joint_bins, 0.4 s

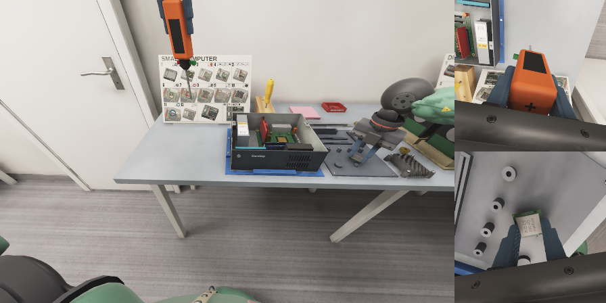R joints 124 72 -120 127 -81 86 94, 587 -381 31, 0 0 -100, -67 -74 0, 29. L joints 145 47 -110 111 131 -97 61, 581 192 373, 0 -1 -100, 1 100 -1, 42. Torso joints 447. Base. Camera 142 11 393, 74 11 -67, 15 -99 0

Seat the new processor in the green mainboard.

130 128 130 127 131 131 128 63 128 128 128 128 128 128 128 73 128 128 128 128
